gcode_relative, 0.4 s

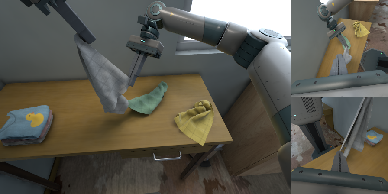R 527 20 1054, -61 44 -66, 65 76 -9, 2. L 508 113 1243, 33 -30 -89, -87 -46 -17, 2. Base. Head -5 49. Camera 134 -5 1419, 65 -5 -75, -8 -100 0

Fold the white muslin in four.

T1 G91 G1 X0.1 Y-4.9 Z26.5 A-8.7 B-3.9 C-9.5 S0.3
T2 G91 G1 X3.5 Y35.5 Z-5.5 A-2.7 B6.1 C13.3 S0.0
